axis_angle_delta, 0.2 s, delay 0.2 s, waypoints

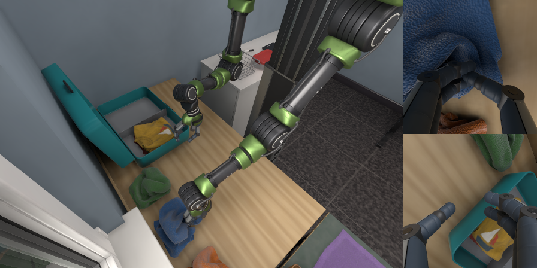R 449 -100 172, 42 0 -91, 79 -50 36, 40, tips 0 -29 145, 12 28 146, -12 28 147. L 610 188 29, 31 -5 -95, -92 23 -31, 0, tips 0 -1 139, 12 -1 143, -12 -1 143. Base. Camera 773 421 942, -41 -49 -77, -80 60 3

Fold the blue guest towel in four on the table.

right position: 0.0 0.0 0.0; rotation: 0.92 0.08 -0.39 0.7; gripper: 3.9; thumb: 0.0 0.1 0.0; index: 0.0 0.0 0.0; middle: 0.0 0.0 0.0
left position: -1.1 0.2 2.0; rotation: 0.05 -1.00 0.00 3.2; thumb: 0.0 -1.7 -1.2; index: 0.0 1.6 -1.0; middle: 0.0 1.6 -1.0
base: 0.0 0.0 0.0
